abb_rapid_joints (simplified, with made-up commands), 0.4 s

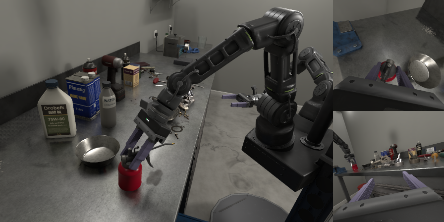R joints 31 54 13 117 75 64 8, 463 5 904, 23 97 2, 97 -23 1, 95. L joints 78 -3 -1 109 -33 22 40, 113 760 997, -5 58 -81, 100 8 -1, 50. Torso joints 545. Camera -344 930 1426, 75 -46 -47, -48 -87 8
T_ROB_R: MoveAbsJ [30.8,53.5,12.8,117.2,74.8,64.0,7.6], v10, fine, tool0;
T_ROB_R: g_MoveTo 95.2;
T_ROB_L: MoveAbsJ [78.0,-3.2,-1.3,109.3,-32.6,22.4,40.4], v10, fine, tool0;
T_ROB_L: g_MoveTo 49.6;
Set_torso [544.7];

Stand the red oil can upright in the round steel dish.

T_ROB_L: MoveAbsJ [76.2,-5.5,-2.0,106.1,-27.2,27.3,34.0], v100, fine, tool0;
T_ROB_L: g_MoveTo 39.9;
